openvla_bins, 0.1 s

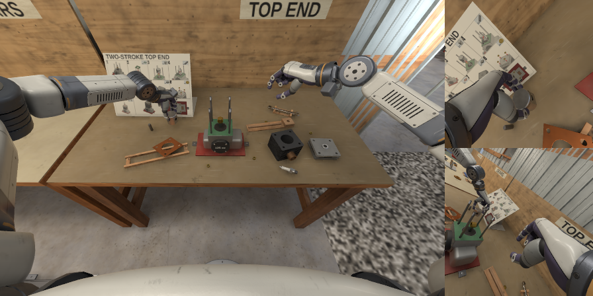R 184 -200 561, -38 30 88, -66 -75 -3, 17, tips 15 24 124, 15 69 126, 7 43 74, -10 41 66, -21 39 60. L -239 -159 746, 0 64 77, -17 76 -63, 47, tips 15 -14 124, 24 -76 126, 7 -76 125, -10 -41 60, -21 -40 55. Base. Head 0 50. Camera 569, 0 -64 -77

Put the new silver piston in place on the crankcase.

128 128 128 128 128 128 46 128 128 128 128 128 128 128 128 128 128 128 128 128 128 128 134 117 111 128 137 140 86 128 126 128 128 128 128 128 128 128 128 128 128 128 128 128 128 128 128 128 128
